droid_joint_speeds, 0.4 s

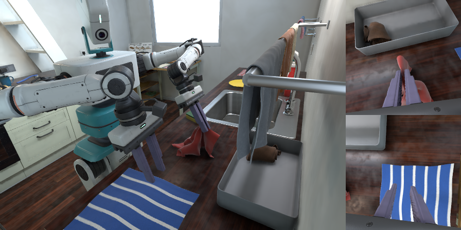R joints 110 50 -99 90 -77 85 -137, 535 -258 1074, 15 13 -98, -5 -99 -14, 33. L joints 106 30 -101 111 -108 76 -99, 523 81 1032, 50 -3 -87, -6 -100 0, 8. Torso joints 397. Base. Camera 823 -566 1444, -52 73 -44, 83 55 -6

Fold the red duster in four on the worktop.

[0.00, 0.00, 0.00, 0.00, 0.00, 0.00, 0.00, 0.74, -0.19, -0.05, -0.11, -0.24, -0.17, -0.19, -0.10, 0.94, 0.000, 0.000, 0.000, 0.000]
